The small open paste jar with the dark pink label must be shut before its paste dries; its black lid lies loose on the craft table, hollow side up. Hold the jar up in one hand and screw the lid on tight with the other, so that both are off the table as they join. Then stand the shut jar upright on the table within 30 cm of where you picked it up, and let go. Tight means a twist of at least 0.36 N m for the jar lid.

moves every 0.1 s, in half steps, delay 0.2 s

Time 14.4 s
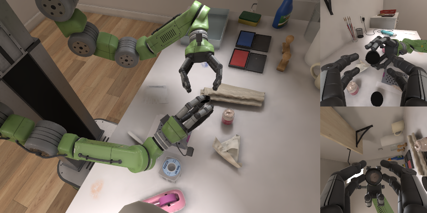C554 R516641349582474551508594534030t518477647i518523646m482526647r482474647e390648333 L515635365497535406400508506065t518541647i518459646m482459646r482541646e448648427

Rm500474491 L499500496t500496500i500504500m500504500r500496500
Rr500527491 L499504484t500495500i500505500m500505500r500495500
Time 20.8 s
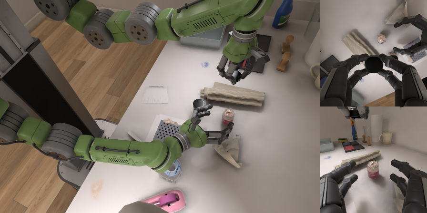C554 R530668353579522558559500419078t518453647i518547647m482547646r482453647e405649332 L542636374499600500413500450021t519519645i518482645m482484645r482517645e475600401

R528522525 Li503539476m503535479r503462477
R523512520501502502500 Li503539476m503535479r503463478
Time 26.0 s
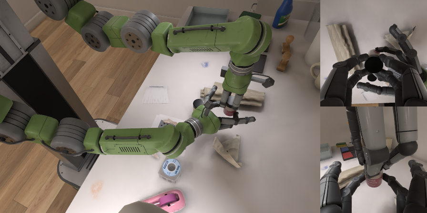C554 R538656358579523557558500419126t518421645i518583642m482525649r482475649e412645333 L539650359499600501453500412021t519519645i518482645m482484645r482517645e472601394

Li504540475m504535480r504463479
Li504540475m504535480r504463479
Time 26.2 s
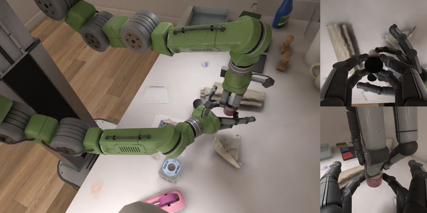C554 R538656358579523557558500419126t518421645i518583642m482525649r482475649e412645333 L539650359499600501453500412021t519519645i518482645m482484645r482517645e472601394

Li504540475m504535480r504463479
Li504540475m504535480r504463479
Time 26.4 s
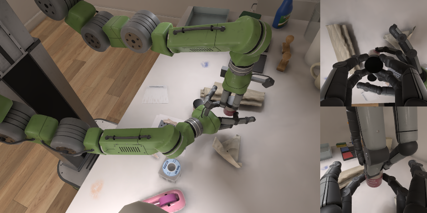C554 R538656358579523557558500419126t518421645i518583642m482525649r482475649e412645333 L539650359499600501453500412021t519519645i518482645m482484645r482517645e472601394

Li504540475m504535480r504463479
Li504540475m504535480r504463479
Li504540475m504535480r504463479
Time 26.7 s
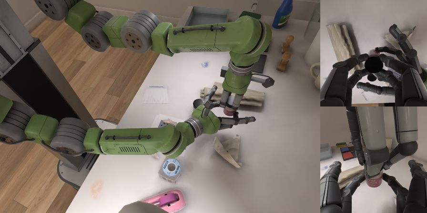C554 R538656358579523557558500419126t518421645i518583642m482525649r482475649e412645333 L539650359499600501453500412021t519519645i518482645m482484645r482517645e472601394

L496500501i504540475m504535480r504463479
L497504503i504540475m504535480r504463479
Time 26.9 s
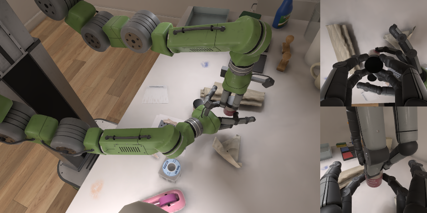C554 R538656358579523557558500419126t518421645i518583642m482525649r482475649e412645333 L539650359499600501453500412021t519519645i518482645m482484645r482517645e472601394

L497504503i504540475m504535480r504463479
L498502501i504540475m504535480r504463479
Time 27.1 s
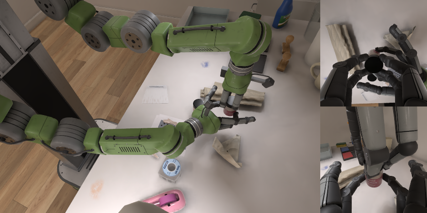C554 R538656358579523557558500419126t518421645i518583642m482525649r482475649e412645333 L539650359499600501453500412021t519519645i518482645m482484645r482517645e472602394

L498500501498514501500i504540475m504535480r504463479
Re504496499 L496500501498536501500i504540475m504535480r504463479e506512498
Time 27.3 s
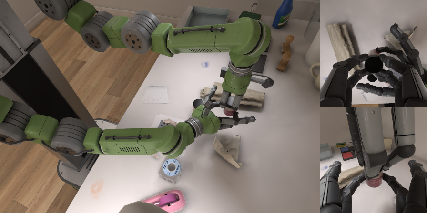C554 R538656358579523557558500419126t518421645i518583642m482525649r482475649e412645333 L539650359499600501453500412021t519519645i518482645m482484645r482517645e472602394

Re504488499 L496500501500560500500i504540475m504535480r504463479
L498498501500584500500i504540475m504535480r504463479
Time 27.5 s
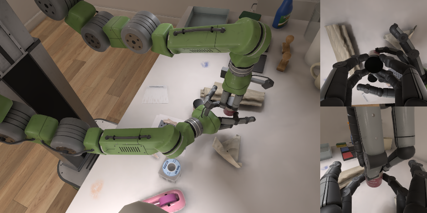C554 R538656358579523557558500419126t518421645i518583642m482525649r482475649e412644333 L539651359499600500446499416021t519519645i518482645m482484645r482517645e472603394

L498498501500594500500i504540475m504535480r504463479
Re504498499 L498500501500598500500i504540475m504535480r504463479e507522496
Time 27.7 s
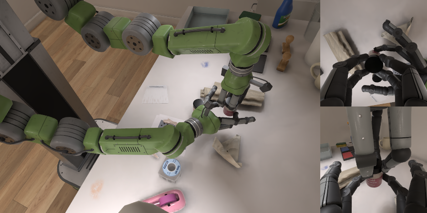C554 R538656358579523557558500419126t518421645i518583642m482525649r482475649e412643333 L539651359499600500426499433020t519519645i518482645m482484645r482517645e472604394

L498498501498598501500i504540475m504535480r504463479
L498498501498598501500i504540475m504535480r504463479
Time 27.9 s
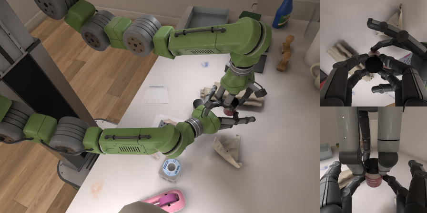C554 R538656358579523557558500419126t518421645i518583642m482525649r482475649e412643333 L539651359499600500407499464020t519519645i518482645m482484645r482517645e473607393

L498498501500598500500i504540475m504535480r504463478
L496498499500598500500i504540475m504535480r504463478
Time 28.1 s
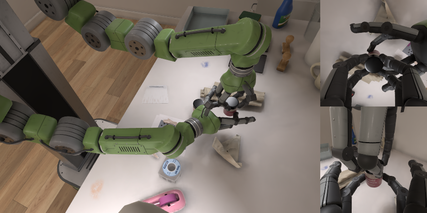C554 R538656358579523557558501419126t518421645i518583642m482525649r482475649e412643333 L539651359499600500400499501020t519519645i518482645m482484645r482517645e474608393

L496498499500598500500i504540475m504535480r504463478
L496498499498598501500i504540475m504535481r504463479
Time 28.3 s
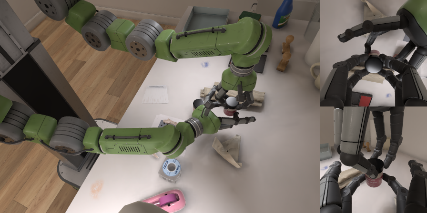C554 R538656358579523557558500419126t518421645i518583642m482525649r482475649e412643333 L540651359499600500404499528020t519519645i518482645m482484645r482517645e474609393

L496498501498598501500i504540475m504535481r504463479
L498500501499598498500i504540475m504535480r504463479
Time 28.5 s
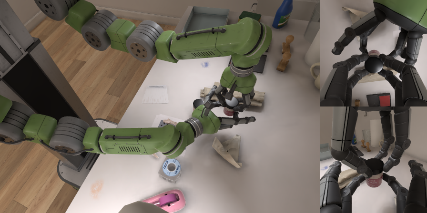C554 R538656358579523557558501419126t518421645i518583642m482525649r482475649e412643333 L539651358499600500427499568020t519519645i518482645m482484645r482517645e474610393

L496500501499598498500i504540475m504535480r504463479
Re504500499 L496498499500598500500i504540475m505535480r504463479e501494498
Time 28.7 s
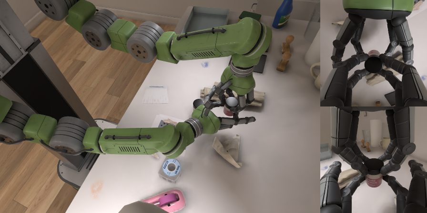C554 R538656358579523557558501419126t518421645i518583642m482525649r482475649e412643333 L540651358499600500456500590020t519518645i518482645m482484645r482517645e474612393

L496498499500598500500i504540475m505535480r504463479
L494498500500598500500i504540475m505535480r504463479
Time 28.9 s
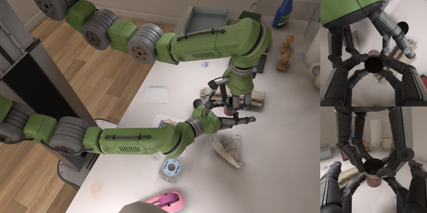C554 R538656358579523557558501419126t518421645i518583642m482526650r482475649e412643333 L539651358499600500492500600020t519518645i518482645m482484645r482517645e474611393

L494500502500598500500i504540475m505535480r504463479
L496498501500600500500i504540475m505535480r504463479
